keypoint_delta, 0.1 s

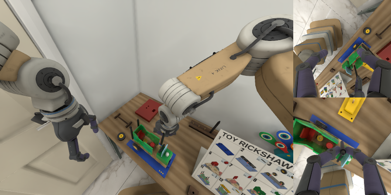R 85 453 245, 3 97 23, 99 1 -14, 7, tips 0 -10 145, 0 13 146. L -182 318 145, 1 100 1, -4 -1 100, 65, tips 0 42 146, 0 -40 147. Base. Head -7 41. Camera 1413, 0 66 75, 100 0 0

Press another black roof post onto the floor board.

R498502500509501498495500500t500514494i500477489 L500500500500500505500500496t500500500i500500500 B500500500 E500500
